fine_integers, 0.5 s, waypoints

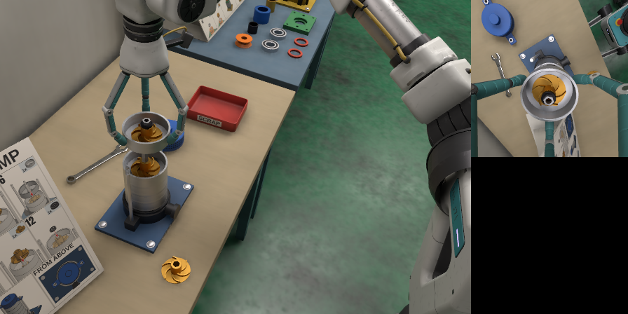R 598 -113 1015, 0 0 -100, -44 90 0, 82, tips 0 -47 199, 41 24 199, -41 24 199. Base. Camera 328 430 1573, 12 -69 -71, -95 -29 12
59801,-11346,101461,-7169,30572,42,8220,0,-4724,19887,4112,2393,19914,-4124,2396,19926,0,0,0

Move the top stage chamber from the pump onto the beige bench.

51880,-22054,101187,-7162,30572,54,6723,0,-2739,19625,1487,827,19411,-1574,937,19434,1,-2,1
